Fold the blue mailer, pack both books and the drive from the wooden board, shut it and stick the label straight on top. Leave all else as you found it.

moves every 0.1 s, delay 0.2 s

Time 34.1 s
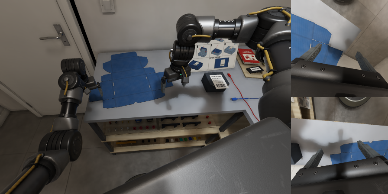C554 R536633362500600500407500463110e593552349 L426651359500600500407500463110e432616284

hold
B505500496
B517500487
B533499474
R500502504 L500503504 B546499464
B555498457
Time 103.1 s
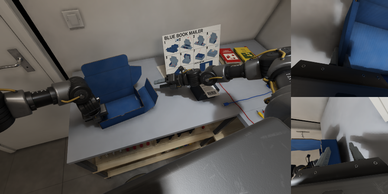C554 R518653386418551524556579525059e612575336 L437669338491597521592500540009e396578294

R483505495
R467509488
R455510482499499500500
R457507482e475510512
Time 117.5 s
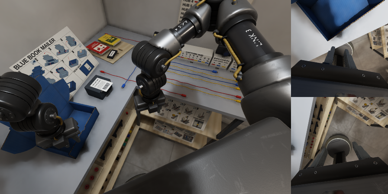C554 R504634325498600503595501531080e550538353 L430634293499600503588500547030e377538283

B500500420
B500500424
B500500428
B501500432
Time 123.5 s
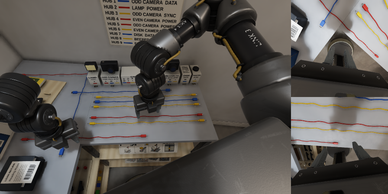C554 R503634325498600503595501532080e553538352 L429634292499600503588500547030e378538286

B502500586
B502500590
R500500499 B502500589
B502500591
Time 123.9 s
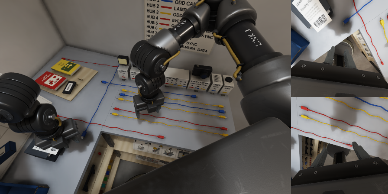C554 R503634325498600503595501532080e553538352 L429634292499600503588500547030e379538287

B502500591
B502500591
B502500590
B502500590
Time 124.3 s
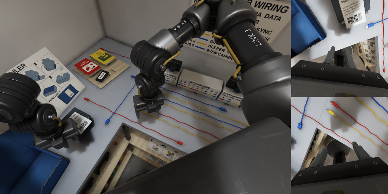C554 R503634325498600503595501532080e553538352 L430634293499600503588499547030e379538287

B502500588
B502500585
B502500582
B501500580
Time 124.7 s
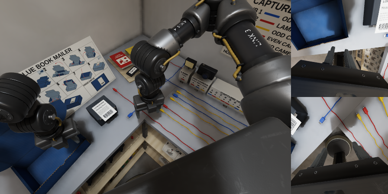C554 R503634325498600503595501532080e553538352 L430634293499600503588499547030e379538287

B501500575
B502500571
B502500566
B501500562
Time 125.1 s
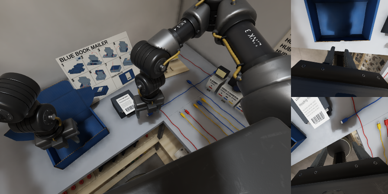C554 R503634325498600503595501532080e552538352 L430634293499600503588499547030e378538286

B501500557
B501500551
B501500546
R501500500 B501500539
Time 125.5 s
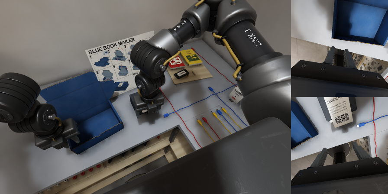C554 R503634325498600503595501532080e552538353 L430634293499600503588499547030e378538285

B501500533
L501500501 B501500527
B501500521
B501500514
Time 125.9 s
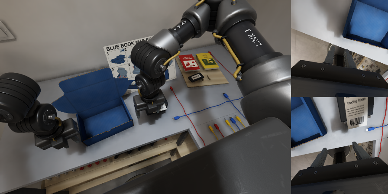C554 R503634325498600503595501532080e551538353 L430634293499600503588499547030e377538284

R501500500 B500500508
hold
L501499500
hold
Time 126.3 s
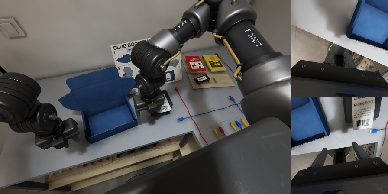C554 R503634325498600503595501532080e549538354 L430634293499600503588499547030e377538283

hold
hold
R509504528504508504530 L497507521503502501500
R518507556507517508500 L495514542506504503500
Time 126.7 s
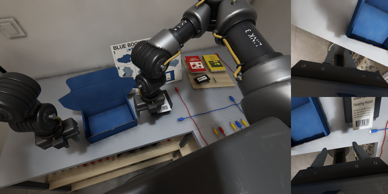C554 R503634325498600503595501532080e549538354 L430634293499600503588500547030e377538283

R527510574509522510500 L495519556507505504500
R531510575510522511500 L497519557507505505500
R537509571511523511500e568514491 L496522547506504504500e512516512
R543506564512524511500e569514485 L495525533505503502500e510518510
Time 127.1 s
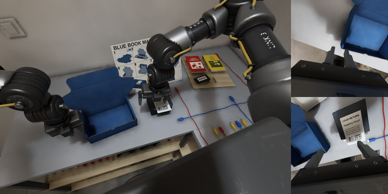C554 R510636345490599513599508512110e565541354 L428639308496599510590500543030e379542286

R551504556512525512500e571515479 L497530516504502501500
R558504551512525512500e571516473 L499534505503501501500
R564502549512526512500 L502538499503501501500
R566500546512526512500 L502539498503500501500
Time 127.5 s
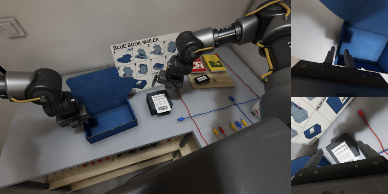C554 R528639369483593532595524482110e592547349 L427649320493599516592500540030e383549290

R568498544512527513500 L501540497504500501500
R567495542513526513500 L500536497503500501470
R569494543512526512500e543510462 L500525497502500501500
R568493544512525512500e532505468
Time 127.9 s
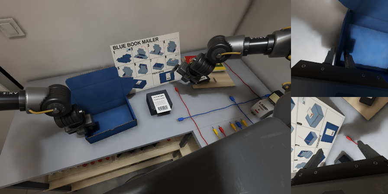C554 R549639385482585549582541459110e617553335 L427663319492598519592500539030e384561290

R567494545511524511500
R568496545511523511500
R568496544511523511500
R568499542511522510500
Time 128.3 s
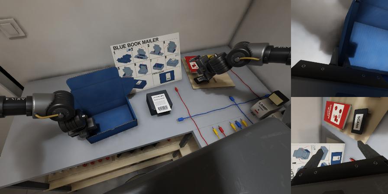C554 R579637404491573568553561442110e630557323 L427669319491598520592500539009e385567290

R569502541511522510500
R568505538510522510500
R566508535511522511500e491510510
R559512529512520510500
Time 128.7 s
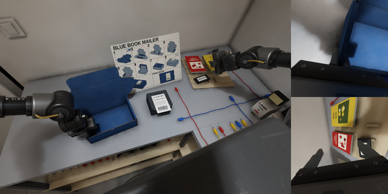C554 R607637421504562578526575439110e633560319 L427669319491598520592500539009e385567290

R540520515517513507500
R519525501521505504500
R505520494516501502500
R500508496508500501500 L500501500
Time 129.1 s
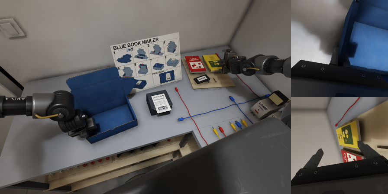C554 R627643429515548587503587451110e630566322 L427669319491598520592500540009e385567290

hold
hold
hold
R500501500
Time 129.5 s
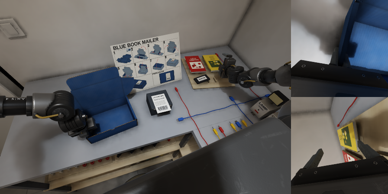C554 R627646428515538591502592461110e628572323 L427669319491598520592500539009e385567290

R500502501
R502510505503502499500
R504518510505503498500
R503521511505503498500
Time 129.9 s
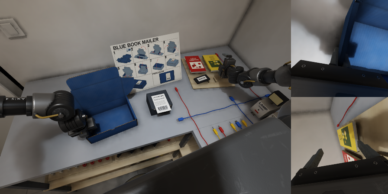C554 R628647429515538591502592461110e628572323 L427669319491598520592500539009e385567290

R501516509
R499508504
hold
hold
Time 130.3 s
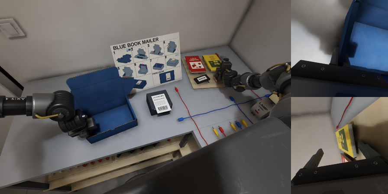C554 R629654432519533593503594466110e621581327 L427669319491598520592500539009e385567290

hold
R498501501
R498499503
R498499507
R499499510
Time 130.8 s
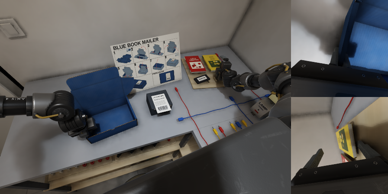C554 R629653433519532593503594466110e620582328 L427669319491598520592500540009e385567291

R499499512
R499499511500500500460
R499499508500500500460
R501499503500500500460
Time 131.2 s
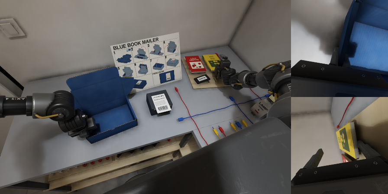C554 R628653436519533593503594466110e618583329 L427669319491598520592500539009e385567290

R500500500500500500460
R500500500500500500460
R499500500500500500460
R500499500500500500460
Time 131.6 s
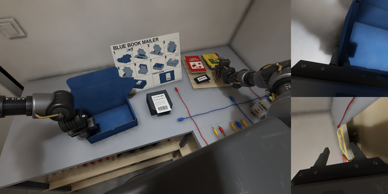C554 R628653438519533593503594466067e617583330 L427669319491598520592500539009e385567290

R499499500500500500462
R500499500
hold
R500498501499500500500
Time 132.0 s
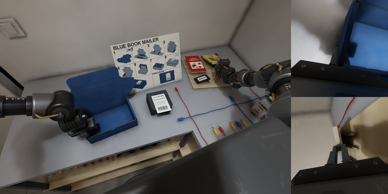C554 R628653438519533593503594466014e617583330 L427669319491598520592500539009e385567290

R499489506492500499500
R499477512485500499500e505465508
R499469517481500498500
R498467518480500498500
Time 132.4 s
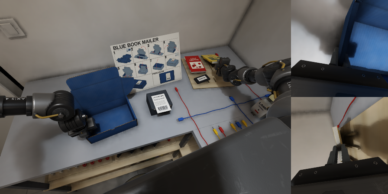C554 R628651439519539590503591460013e617581330 L427669319491598520592500539009e385567290

R497468520479500498500
R498469520479501499500
R498479513487501499500
hold
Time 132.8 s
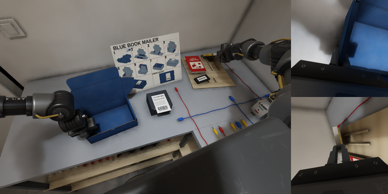C554 R627639446520562576506576436013e614567336 L427669319491598520592500539009e385567290

R501499500500500499500
hold
hold
hold
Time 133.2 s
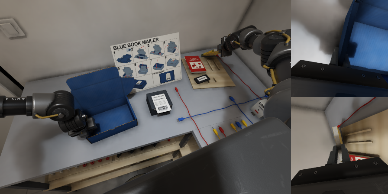C554 R627635449520568570506571429013e607564342 L427669319491598520592500539009e385567290

R498499500
R499495498499500500500
R500475489492500499500
R501453478484500498500
